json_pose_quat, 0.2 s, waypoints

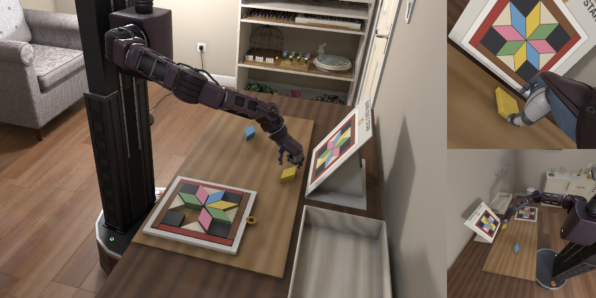R 648 -53 67, -1 0 -100, 99 15 -1, 32, tips 12 9 105, 13 70 105, 6 37 62, -8 34 56, -18 33 50. Base. Camera 923 -1150 824, -36 76 -54, 89 45 3
{"arm": {"position": [0.648, -0.053, 0.067], "rotation": [0.001, -0.654, -0.757, 0.003], "gripper": 0.032, "thumb": [0.012, 0.009, 0.105], "index": [0.013, 0.070, 0.105], "middle": [0.006, 0.037, 0.062], "ring": [-0.008, 0.034, 0.056], "little": [-0.018, 0.033, 0.050]}, "base": [0.000, 0.000, 0.000]}

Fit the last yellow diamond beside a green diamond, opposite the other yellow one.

{"arm": {"position": [0.649, -0.053, 0.057], "little": [-0.018, 0.033, 0.049]}}
